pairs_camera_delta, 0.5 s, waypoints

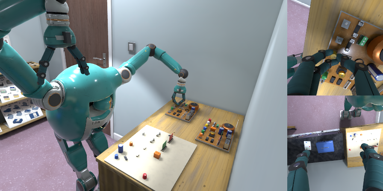R -251 -67 561, -5 92 40, 61 -29 74, 126, tips 0 -75 146, 12 74 147, -12 74 147. L 258 60 1343, -10 92 39, 96 19 -20, 0, tips 0 10 145, 12 -13 146, -12 4 141. Base. Camera 624, 5 -92 -40

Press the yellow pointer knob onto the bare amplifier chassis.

R: position x=+1 y=+0 z=+0 rotation rx=+0.0 ry=+0.0 rz=+0.1 | L: position x=-2 y=+11 z=+5 rotation rx=-0.1 ry=+0.0 rz=+0.3 thumb thumb_x=+0 thumb_y=-14 thumb_z=-7 index index_x=+0 index_y=+15 index_z=-5 middle middle_x=+0 middle_y=+1 middle_z=+0 | base forward=+0 left=+0 turn_left=+0.0
